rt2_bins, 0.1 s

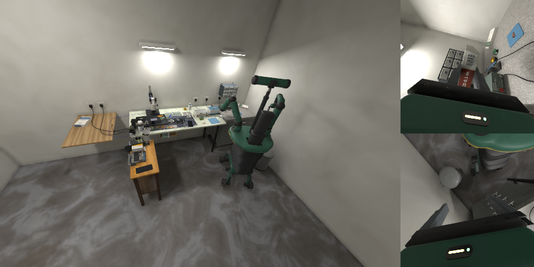R 321 -314 273, 0 0 -100, 0 100 0, 110. L 581 262 234, 88 -47 0, -1 0 -100, 33. Base. Camera -1414 737 1105, 79 -4 -61, 4 -99 12

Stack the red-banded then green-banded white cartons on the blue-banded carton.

0 128 128 128 128 128 128 0 128 128 128 128 128 128 202 146 126 139
